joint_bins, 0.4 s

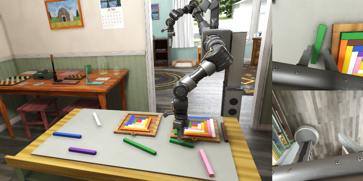R joints -24 139 38 123 -65 38 157, 412 -349 438, 0 0 -100, 0 -100 0, 110. L joints 56 93 -95 90 -51 2 -109, 253 689 64, 0 0 -100, -27 -96 0, 33. Torso joints 780. Base. Camera 195 1639 711, 28 -89 -35, -96 -27 -8

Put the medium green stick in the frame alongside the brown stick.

129 128 128 130 128 128 129 255 124 125 124 125 136 129 128 77 128 128 128 128
